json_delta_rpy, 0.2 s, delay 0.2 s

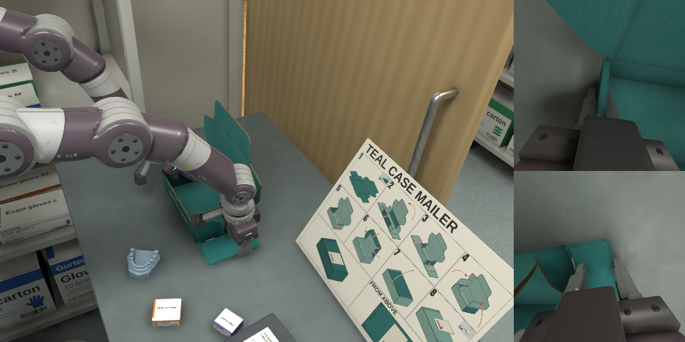R 593 -161 19, 11 16 -98, 1 -99 -16, 46. L 586 103 24, 62 3 -78, 0 -100 -4, 14. Base. Camera 266 -808 846, 38 67 -64, 89 -46 4

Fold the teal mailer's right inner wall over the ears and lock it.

{"right": {"position": {"x": -0.8, "y": -1.1, "z": 12.3}, "rotation": {"roll": 7.7, "pitch": -2.4, "yaw": -1.0}, "grip": 0.47}, "left": {"position": {"x": -0.1, "y": -0.7, "z": 0.3}, "rotation": {"roll": 0.0, "pitch": -0.3, "yaw": -0.1}, "grip": 0.05}}
